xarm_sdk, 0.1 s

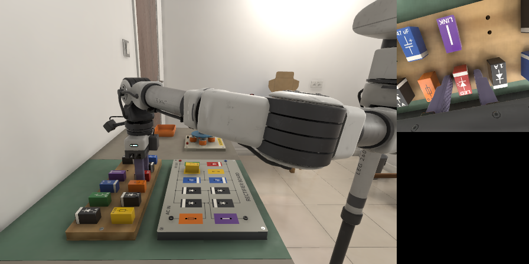R 821 -74 36, 1 0 -100, -1 -100 0, 37. Base. Camera 690 415 307, -4 -96 -29, -100 3 1
arm.set_servo_cartesian([821.2, -73.9, 35.8, -180.0, -0.5, -0.7])
arm.set_gripper_position(283)
base.move(0.0, 0.0, 0.0)

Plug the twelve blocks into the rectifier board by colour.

arm.set_gripper_position(0)
base.move(-0.2, 0.2, 0.0)
